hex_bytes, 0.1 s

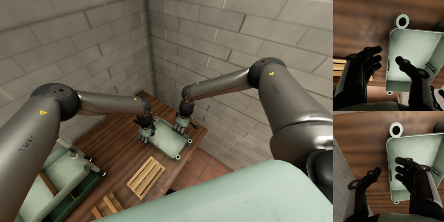R 102 731 424, -1 100 0, -62 0 -79, 32, tips 0 -26 145, 23 24 147, 0 24 147, -23 23 147. L -108 733 362, -1 100 1, 61 0 79, 32, tips 0 26 145, 23 -24 146, 0 -24 146, -23 -24 147. Base. Camera 830, 0 79 61, 100 0 0

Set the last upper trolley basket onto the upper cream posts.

80280E880800800800BFA8008008008007F28018007F28018007E58017F47FB871800800800BFB80080080080080080080080080080080C808800800800
